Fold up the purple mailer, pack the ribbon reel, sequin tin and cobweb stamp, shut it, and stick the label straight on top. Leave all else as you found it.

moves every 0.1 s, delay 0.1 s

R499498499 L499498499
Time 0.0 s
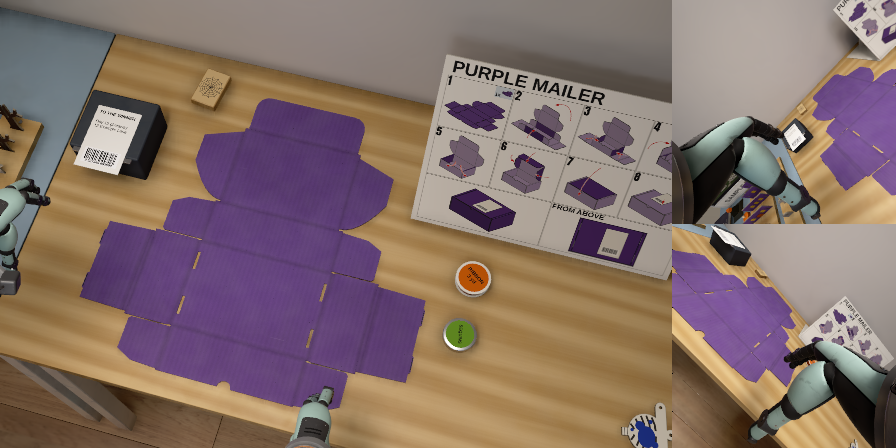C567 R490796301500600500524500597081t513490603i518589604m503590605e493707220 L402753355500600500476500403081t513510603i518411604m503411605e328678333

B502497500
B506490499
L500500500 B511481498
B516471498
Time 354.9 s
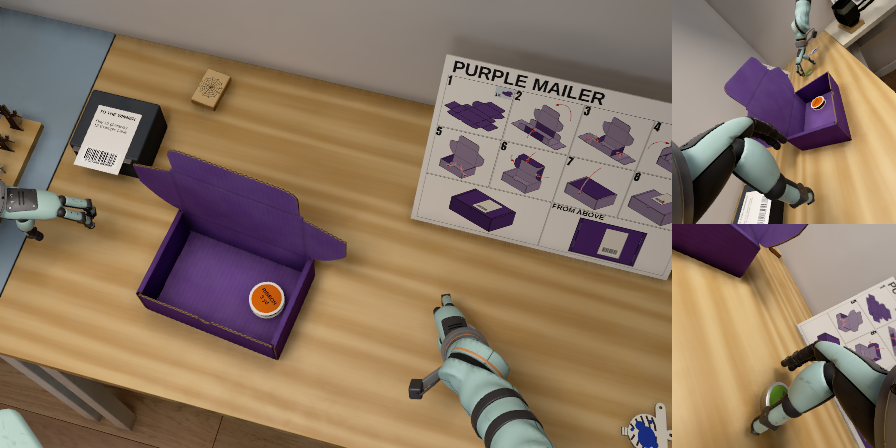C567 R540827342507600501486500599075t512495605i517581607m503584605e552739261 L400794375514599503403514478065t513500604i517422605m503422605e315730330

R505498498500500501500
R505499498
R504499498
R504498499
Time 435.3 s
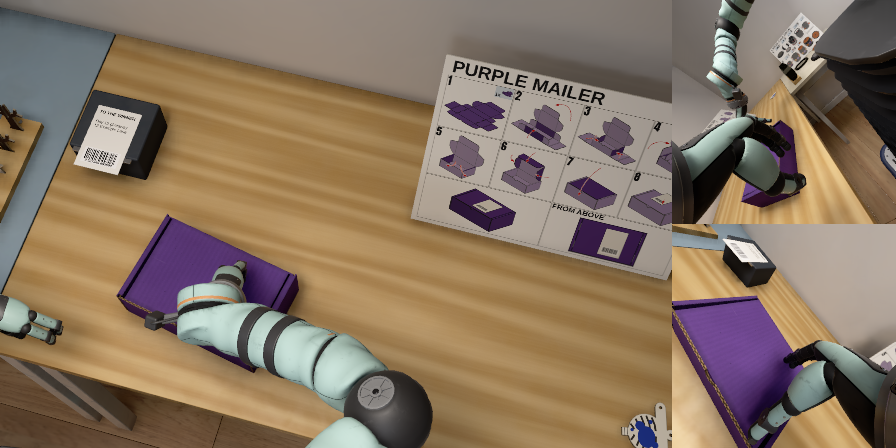C567 R456806342494599486519515597081t513489603i517588605m504590605e508727284 L391795328517598498403517515035t513484604i518437605m504437605e292735323

B463500499
B477500500
hold
hold
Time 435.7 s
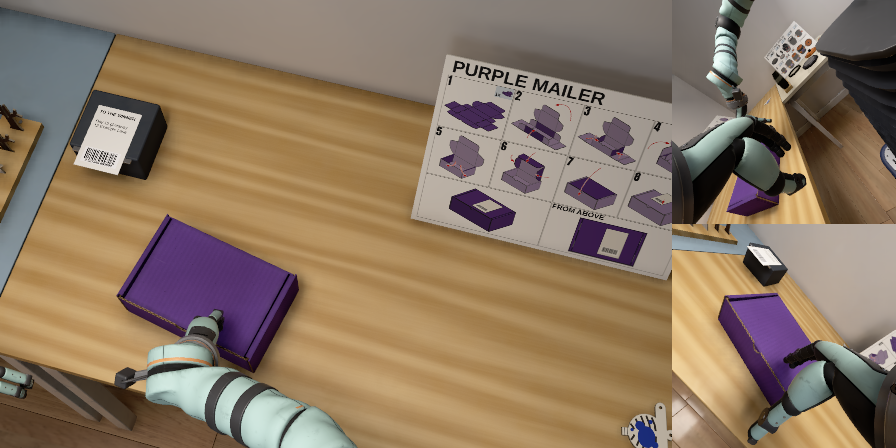C567 R450807329494599486519515597081t513489603i517588605m504590605e503728274 L386795315517598498403517515035t513484604i518437605m504437605e288736314

hold
hold
hold
hold
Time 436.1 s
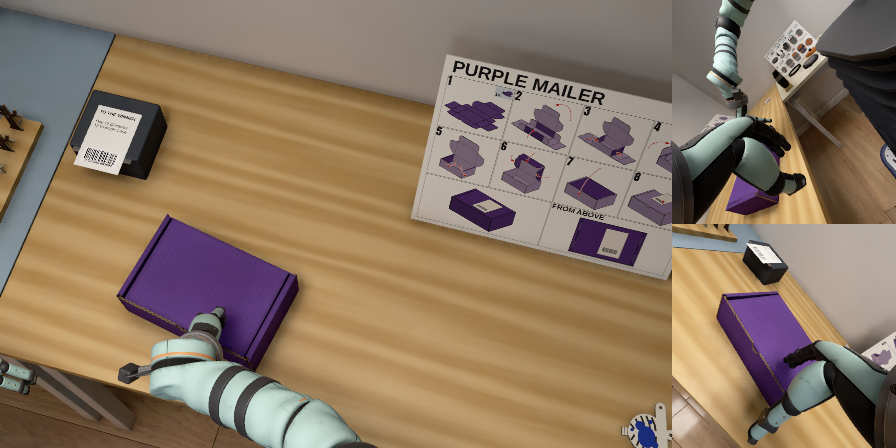C567 R451808332494599485519516597081t513489603i517588605m504590605e504728274 L387795318517599497403517515035t513484604i518437605m504437605e288736314

hold
hold
hold
hold
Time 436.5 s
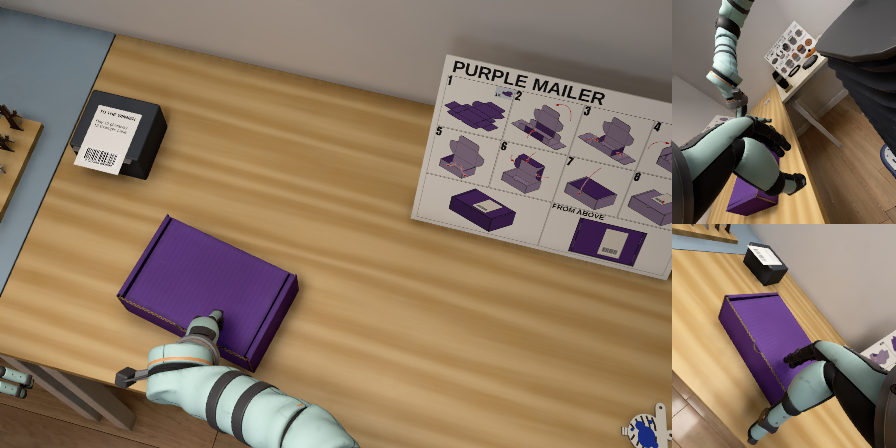C567 R451807331494599486519515597081t513489603i517588605m504590605e504728274 L386795317517599497403517515035t513484604i518437605m504437605e288736314

hold
L504498499499499498500
L511498503497497494500e505505504
L520498510494493490500e509507508
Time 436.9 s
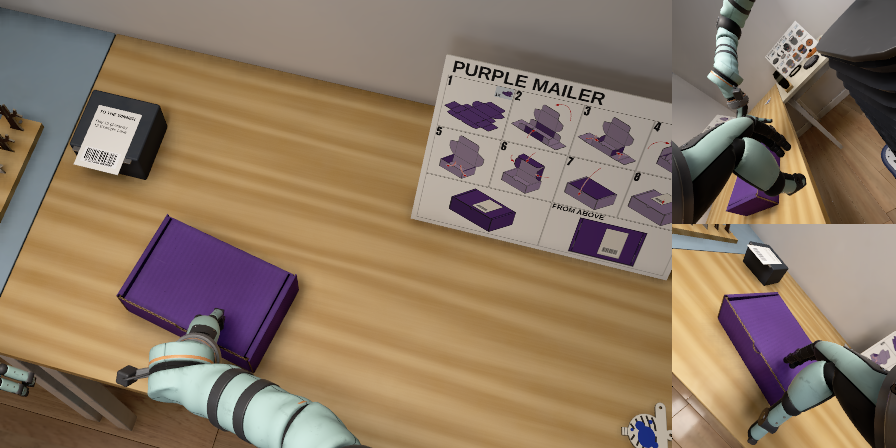C567 R451807331494599486519515597081t513489603i517588605m504590605e504728274 L388795317520598496403520513035t513484604i518437605m504437605e289737314

L529498519492489486500e514511511
L535498528492486482500e518513513
L537499538493481480500e522513515
L535503549495475481500e527514518
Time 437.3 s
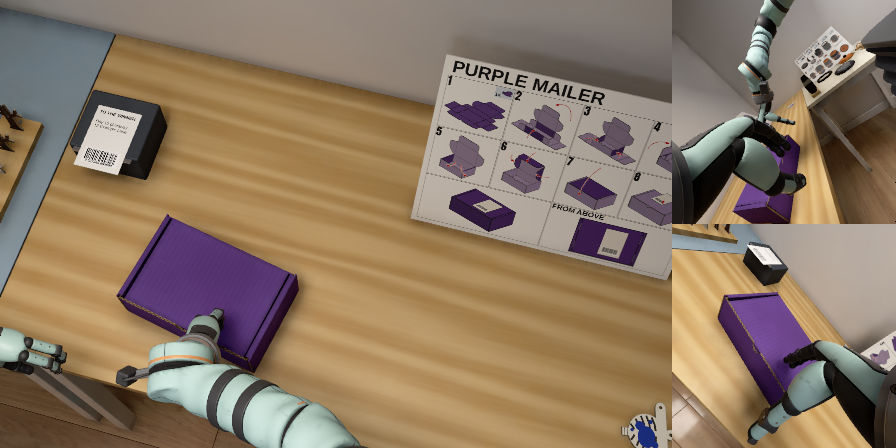C567 R451807331494599486519515597081t513489603i517588605m504590605e503727274 L402794328543590490410542492035t513484604i518437605m504437605e296742320

L531508560497470482500e530513518
L523513569501467486500
L513516573504464490500e537508518
L501519574507462495500e538505517
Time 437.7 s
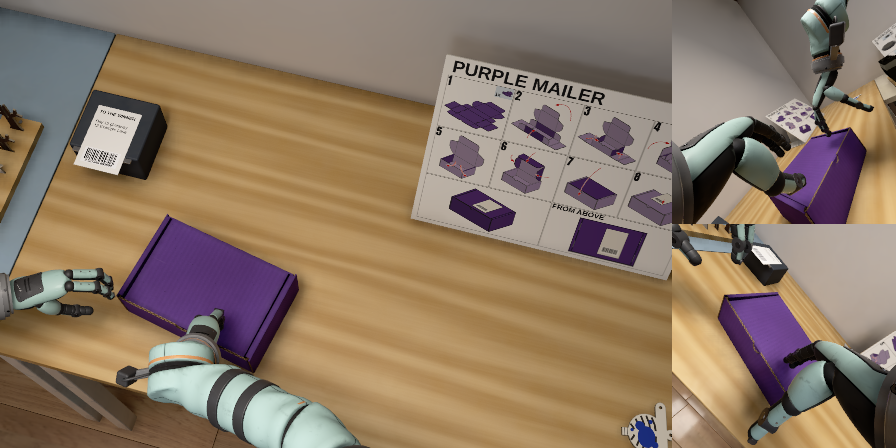C567 R451807331494599486519515597081t513489603i517588605m504590605e504728274 L414798352563578507431560459035t513484604i518437605m504437605e307746326

L491517571510463499500e539503515
L483512563511464502500e538500513
L478507553511467504500e535500510
L477501543511471505500e531500507
